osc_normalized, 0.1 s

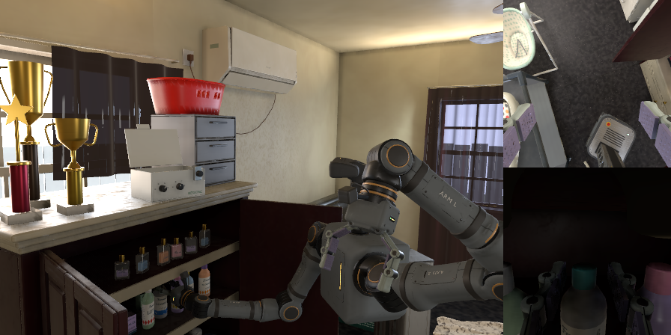R 653 -452 141, 62 -77 12, -78 -63 0, 47. L 304 463 500, 39 20 -90, 48 -88 2, 106. Camera 604 1057 762, -20 -97 -11, -98 20 1

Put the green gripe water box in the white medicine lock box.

[0.012, -0.003, -0.005, 0.000, 0.000, 0.000, 0.11, 0.000, 0.000, 0.000, 0.000, 0.000, 0.000, -1.00]
